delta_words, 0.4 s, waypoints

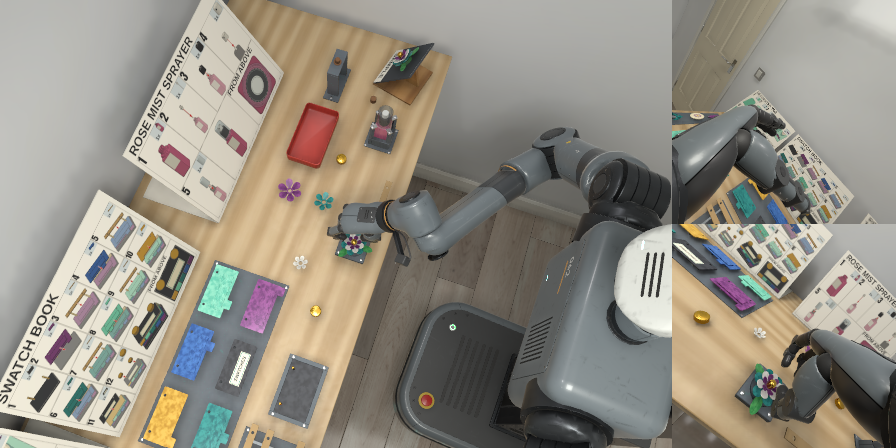R 49 1286 391, -5 100 1, -97 -5 23, 15, tips 17 24 107, 26 68 109, 6 43 74, -13 40 66. L -55 940 -94, -60 20 78, 79 2 61, 96, tips 17 13 122, 29 -106 123, 6 -107 125, -18 -107 121. Camera 1346, 1 95 31, 100 -1 0

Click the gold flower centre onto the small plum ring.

R right 16 up 35 away 37 tipaway 6 tipleft 14 open 9t500492501i501507501m500500500r500500500 L right 0 tipaway 0
